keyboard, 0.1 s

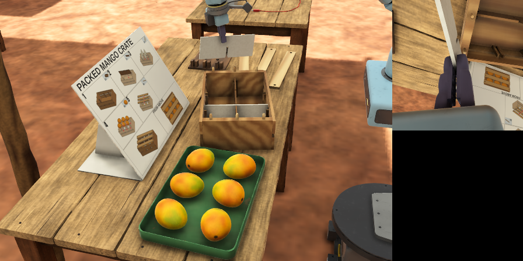R 65 499 1319, 14 99 6, 30 1 -95, 3. Camera 708, -2 54 84, 100 4 0

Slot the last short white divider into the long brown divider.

> d4 r1 s26 e5 x3
